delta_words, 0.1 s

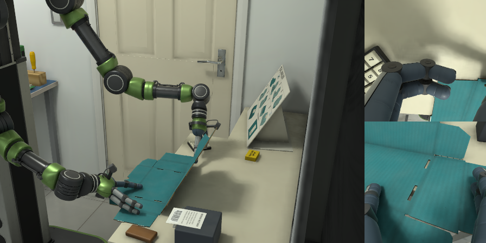R -141 765 1165, 92 39 3, 6 -6 -100, 126, tips 0 -75 145, 12 74 147, -12 74 147. L 91 766 1493, 14 99 -5, -30 0 -95, 64, tips 0 102 129, 12 21 106, -12 21 106. Base. Camera 1563, 0 39 92, 100 -1 0

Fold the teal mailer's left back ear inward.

R left 4 down 20 away 2 tipleft 2 close 9t500501501m500493503 L left 33 up 11 near 6 tipnear 1 tipright 1 open 3t500504496i500500500m500500500 B500500500
